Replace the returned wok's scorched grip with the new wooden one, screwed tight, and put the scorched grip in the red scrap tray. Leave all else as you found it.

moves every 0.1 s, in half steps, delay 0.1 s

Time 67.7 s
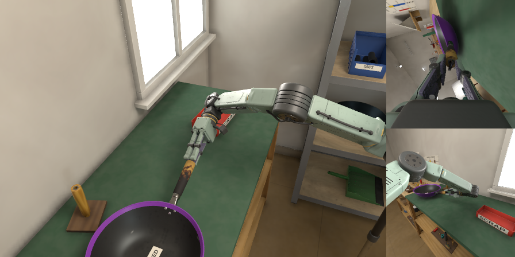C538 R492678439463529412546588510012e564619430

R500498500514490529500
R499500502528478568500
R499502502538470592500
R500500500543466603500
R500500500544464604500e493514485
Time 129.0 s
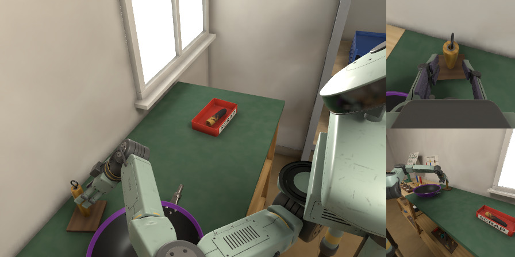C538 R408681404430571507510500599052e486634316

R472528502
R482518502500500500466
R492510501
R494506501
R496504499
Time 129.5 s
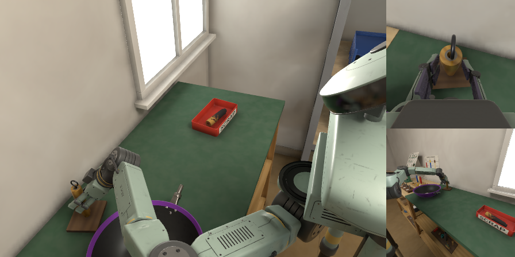C538 R403686404430571508511500599048e484636318

hold
hold
hold
hold
R500494500
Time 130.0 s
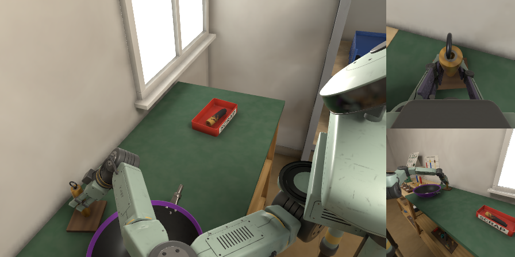C538 R402687404430571508511500599031e484637318

R500486500
R500472500
R500460500e502490501
R500442500e506480499
R500430500
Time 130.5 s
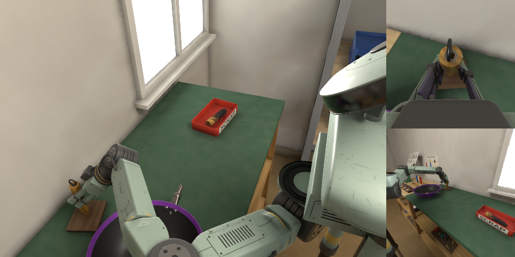C538 R402680404430571508511500599031e485634318

R500428500
R500438500
R499456502
R500472500
R500486500
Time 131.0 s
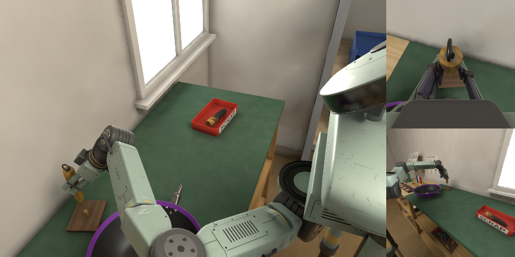C538 R403665404430571508511500599031e486627319

R500494500
R500498500
hold
hold
B499499500
B496495500
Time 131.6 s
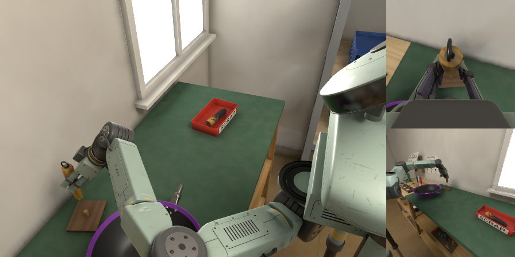C538 R403664404430571508511500599031e487626319

B491489500
B486483500
B481478500
B477474500
B472469500
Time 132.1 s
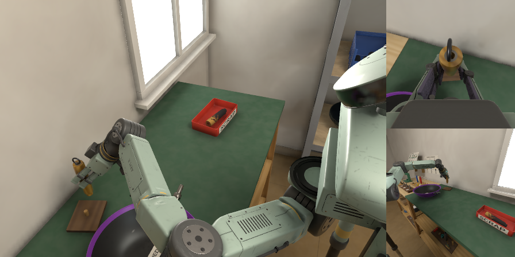C538 R413664410430571508511500599031e497626324

B469464500
B466461500
B465459499
B463457499
R500498500 B462456500
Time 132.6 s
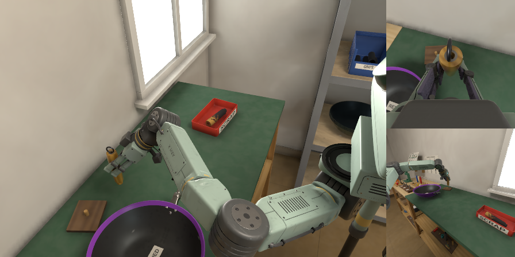C538 R437664422430571508511500599031e520626336

B461454500
B462456500
B462456500
B464458500
B465460500
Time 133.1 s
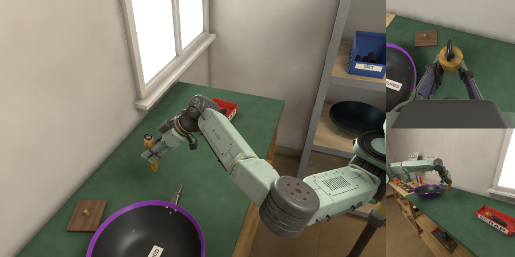C538 R463664435430571508511500599031e547626350

B467463500
B471467500
B475471500
B480476499
B484481499
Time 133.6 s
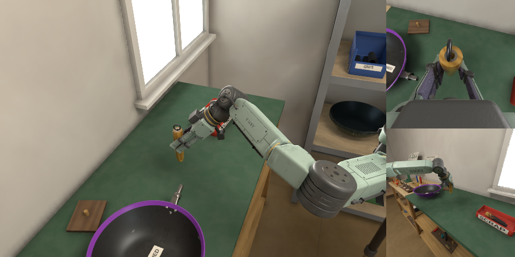C538 R483664445430571508511500599031e567626360

B489487500
B493492500
hold
hold
hold
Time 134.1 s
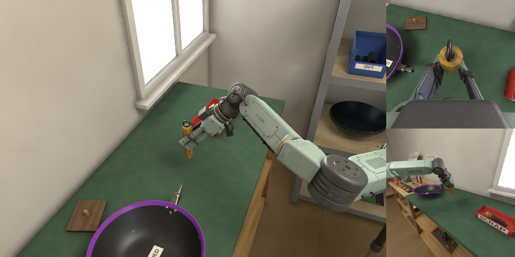C538 R488664447430571508511500599031e571626362

R501502498503496500500
R504504498507492497500
R503506495515484496500
R505506493522474493500
R505506493528466491500
